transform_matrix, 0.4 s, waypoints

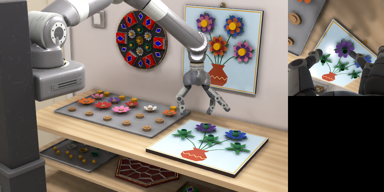R 685 -145 897, -3 -6 -100, 69 -72 2, 85, tips 0 -55 176, 30 125 157, 0 53 178, -30 125 157. Base. Camera -680 -1134 1527, 69 65 -32, 69 -72 1
matrix: 0.722 0.692 -0.028 0.685 0.689 -0.722 -0.062 -0.145 -0.063 0.025 -0.998 0.897; gripper: 0.085; thumb: 0.000 -0.055 0.176; index: 0.030 0.125 0.157; middle: 0.000 0.053 0.178; ring: -0.030 0.125 0.157
base: 0.000 0.000 0.000

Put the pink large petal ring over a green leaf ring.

matrix: 0.639 0.769 -0.028 0.652 0.766 -0.639 -0.070 0.014 -0.071 0.023 -0.997 0.897; gripper: 0.086; thumb: 0.000 -0.056 0.176; index: 0.030 0.126 0.157; middle: 0.000 0.054 0.178; ring: -0.030 0.125 0.156
